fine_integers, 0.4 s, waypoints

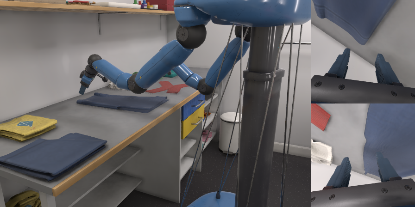R 665 -88 909, 55 18 -82, -70 63 -34, 56. L 810 276 905, 63 1 -78, -47 80 -37, 56. Base. Camera -577 1047 1273, 69 -67 -29, -70 -71 -2
66502,-8766,90885,-11410,22560,-1237,5608,80951,27638,90515,-7884,23520,-2676,5554,0,0,0

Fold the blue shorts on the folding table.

66564,-8727,90839,-11415,22564,-1234,5608,81017,27670,90432,-7891,23527,-2671,5554,1241,-9256,2018
